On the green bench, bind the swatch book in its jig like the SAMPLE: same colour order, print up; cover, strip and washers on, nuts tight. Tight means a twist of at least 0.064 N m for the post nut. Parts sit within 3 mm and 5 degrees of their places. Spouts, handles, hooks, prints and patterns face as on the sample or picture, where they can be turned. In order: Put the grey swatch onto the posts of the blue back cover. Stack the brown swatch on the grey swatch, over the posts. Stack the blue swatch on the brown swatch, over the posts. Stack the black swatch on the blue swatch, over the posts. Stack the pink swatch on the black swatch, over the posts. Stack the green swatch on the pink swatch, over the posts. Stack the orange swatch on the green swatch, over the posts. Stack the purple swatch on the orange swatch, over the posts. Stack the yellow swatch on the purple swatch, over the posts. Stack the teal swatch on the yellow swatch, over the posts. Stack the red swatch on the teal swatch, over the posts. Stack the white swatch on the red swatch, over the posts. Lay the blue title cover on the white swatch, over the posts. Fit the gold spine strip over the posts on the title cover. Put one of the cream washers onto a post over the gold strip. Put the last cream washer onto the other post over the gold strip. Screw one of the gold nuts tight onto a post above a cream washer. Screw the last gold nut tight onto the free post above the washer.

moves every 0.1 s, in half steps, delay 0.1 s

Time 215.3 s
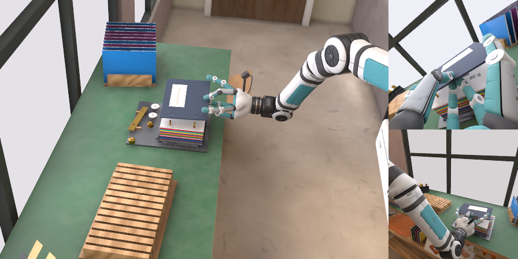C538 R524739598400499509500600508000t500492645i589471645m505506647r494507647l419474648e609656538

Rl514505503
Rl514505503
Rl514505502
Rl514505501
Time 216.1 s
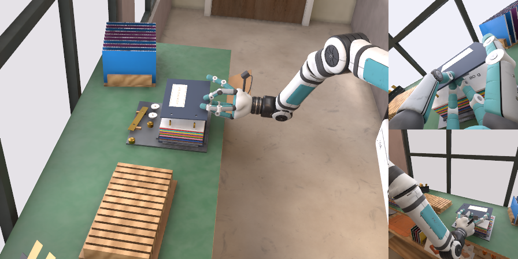C538 R524739598400499509500600508000t500492645i589471645m505506647r494507647l447483652e609656538

R500496496
hold
hold
hold
R498504496504504500500
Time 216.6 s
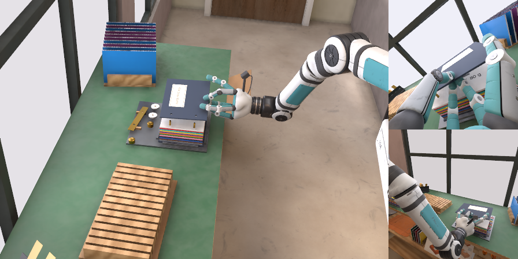C538 R524739598400499509500600508000t500492645i589471645m505506647r494507647l447483652e609656538

R498512495507506501500
R498516495504504500500
R501516497503502501500
R501512497503500501500
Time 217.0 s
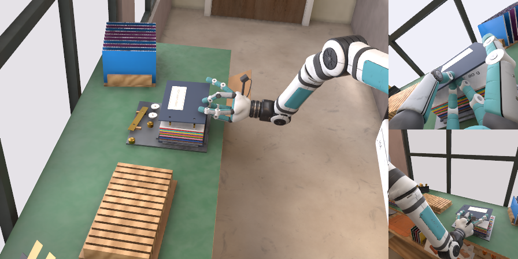C538 R523742598401499512500599511000t500492645i589471645m505506647r494507647l447483652e608658537

R501510497504500500500
R501506497
R503506497
R501504497502500499500
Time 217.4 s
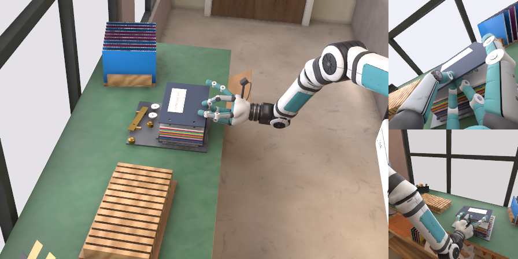C538 R523745598401499512500599513000t500492645i589471645m505506647r494507647l447483652e608661537

R501504497503500497500
hold
hold
R501500497
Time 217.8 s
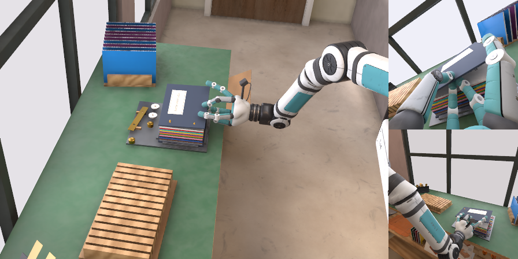C538 R524746598401500512502599514000t500492645i589471645m505506647r494506647l447483652e608662537

hold
hold
hold
Rt500507494m500499500r503499498l514504499
Rt500492500m500499500r499507501
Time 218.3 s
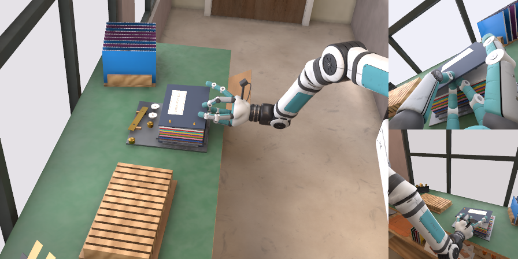C538 R524746598401501512502599514000t500492645i589471645m505506647r494506647l447483652e608662537

Rt500492500m499499500l514504498
Rt500491500r500508501l512504497
Rt500492499r501508500l513505497
Rt500497500m496497497r501507501l513506496
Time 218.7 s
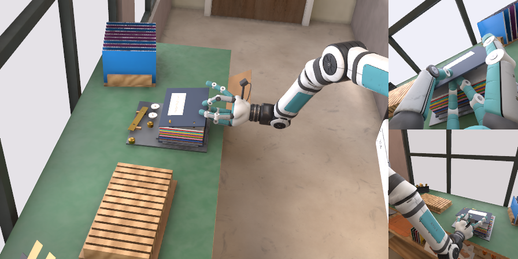C538 R524746598401500512502599514009t500484645i589471645m507508649r494508647l463487651e608662537

Rr501507502l512507496
Rt500502501m495496496r502505502l511507495
Rm494494495r504501501
Rm493492494r505499500l503505497
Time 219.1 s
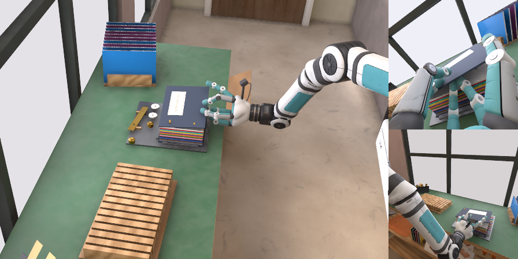C538 R524746598401500512502599514011t500481645i589471645m507509649r494509646l474491648e608662537

Rm495494496r505497499l500504498
Rm497497498r503498500l497504498
R502498499m497498499r502498500l495505498
R505500498502500499500r501499500l495506499
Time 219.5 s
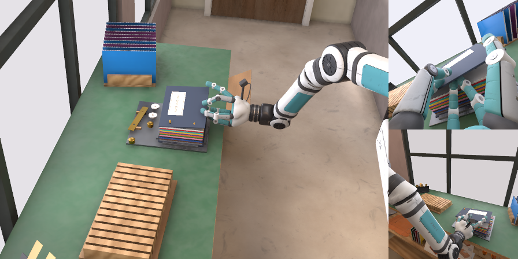C538 R523746598401500512502599514009t500482646i589471645m508508648r495508647l474491646e608662537

R509502496r500499499l495507500
R514506496r499500499l497506501
R518508496r498503500l501504502
R524512496r499504500l506502501
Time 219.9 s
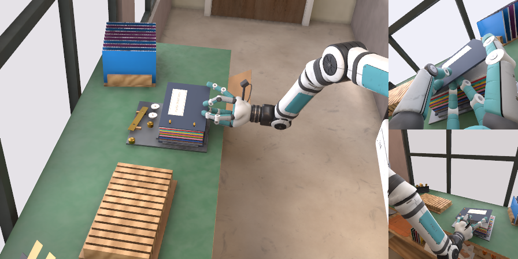C538 R525747598401501512503599514010t500482646i589471645m507508649r493508648l469493646e609662537

R526514495m497496497r500503499l507501500
R520510495m496493496r502502499l511501497
Rm496491494r502498499l510502496
hold
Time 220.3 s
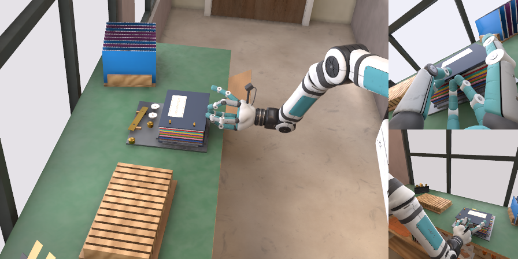C538 R529750597401501512503599514012t500482646i589471645m506508648r492511647l474491648e611664537

Rm499498499l493501499
Rr501499500l496502500
R509500496r501500500l498501501
R518502492t500499500i503499499m500501500r499501500l495496503
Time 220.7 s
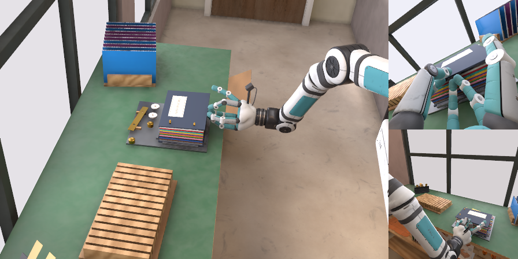C538 R529750597401501512503599514010t500482646i589471645m506506647r492510647l475491646e611664537

R521492479500502500500t500495500i512496493m503506499r497505499l467488507
R517478470496502500500t500492501i513496492m507512500r495508499l440481500
R504472470480508496500t500490501i513496492m509513500r494509500l439482492
R493474470465516491500t500494500i511497492m507510500l449485482
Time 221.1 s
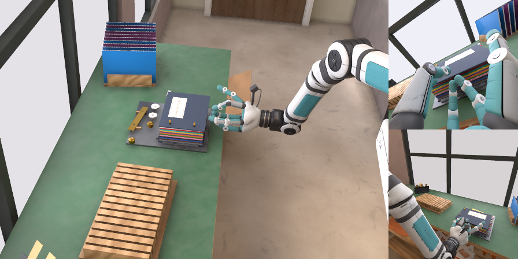C538 R533748594401501514503599513019t500477646i597468640m508510646r490513646l446481653e612659539

R484474470454522490500t500498500i509497493l472492486
R480476470449524488500t500501500i508498494m501502500
R476476471446528487500t500502500i505498496l489497492
R475478469444530488500t500503500l491497493
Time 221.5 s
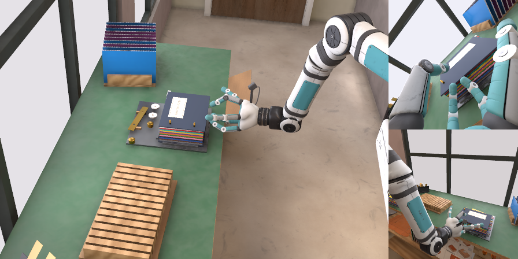C538 R530744588405515526510597480035t500472646i610464632m514519646r486520647l398467637e605640537

R473478468445530490500i501500499l492498494
R470480467447530489500l496499496
R469482466447532489500t500501500
R468482464447534489500l499499499
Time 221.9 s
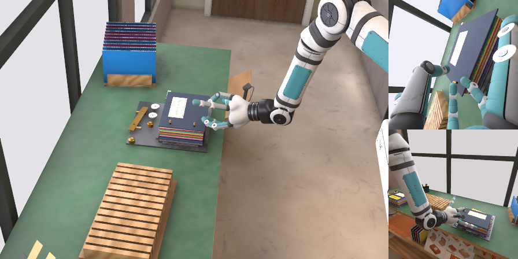C538 R523740581415539537507576436033t500475646i613464629m514520646r485520647l389464631e594619527

R468482462449536488500l496499496
R465482461449538490500l496499496
R464484459449540490500l498499498
R465484456449540490500l498499497
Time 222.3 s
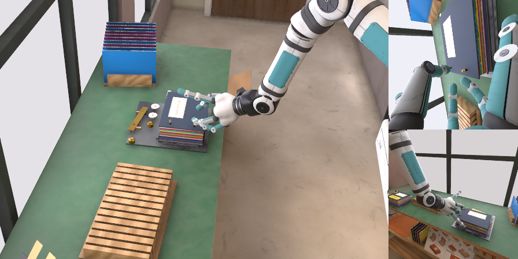C538 R517738574428557539492550414033t500476646i613464629m514520646r485520647l389464631e589609518

R465484452452542491500l498499498
R464486450455544492500
R465486446457548491500
R464486444457550491500
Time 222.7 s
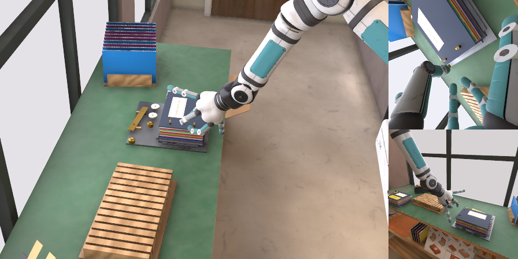C538 R509736564444575535465517408033t500476646i613464629m514520646r485520647l388464630e584601508

R463488438458550490500
R463488438463552490500
R463488433466556489500
R464490430468558488500
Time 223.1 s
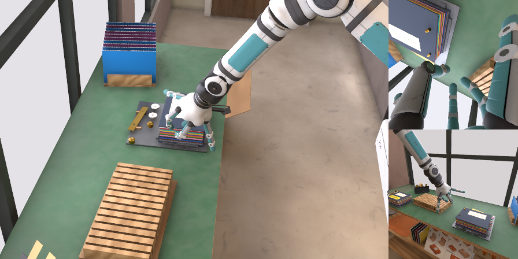C538 R501734551462588528433495426033t500476646i613464629m514520646r485520647l387463629e578599499

R465490428469560490500
R465490428471560489500
R467490427473560488500
R469492426475558487500
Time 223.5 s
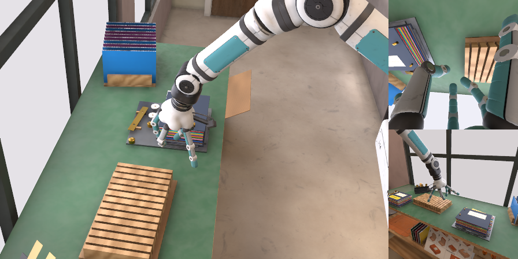C538 R494732535481596519407489465033t500476646i613464629m514520646r485520647l387463629e572601491

R469490431477554488500
R474492437480550489500
R480492450483542492500
R485494461487532495500
